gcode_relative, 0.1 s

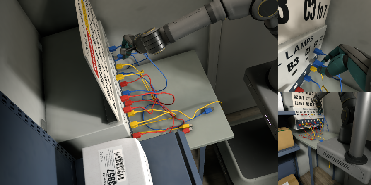R 608 -199 1100, 49 -5 -87, 0 -100 6, 4, tips 12 27 104, 13 50 105, 6 38 53. Base. Camera 573 487 1883, 2 -55 -84, -96 22 -17

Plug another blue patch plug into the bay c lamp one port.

G91 G1 X2.1 Y0.5 Z0.2 A0.0 B0.0 C0.0 S0.0
